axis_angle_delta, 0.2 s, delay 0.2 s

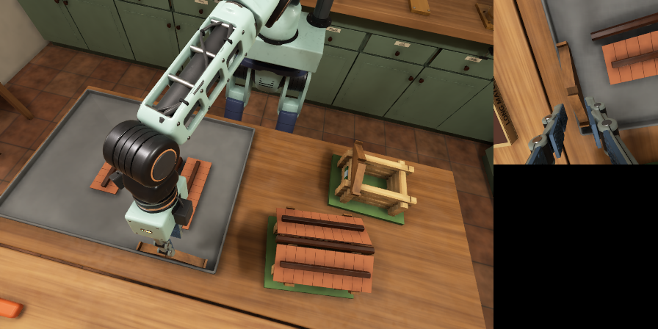R 753 -90 125, 17 0 -99, -99 0 -17, 29. Base. Camera 840 53 671, -49 -5 -87, -23 97 8

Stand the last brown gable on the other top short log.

position: 0.9 -0.1 -3.4; rotation: -0.45 -0.87 -0.21 0.6
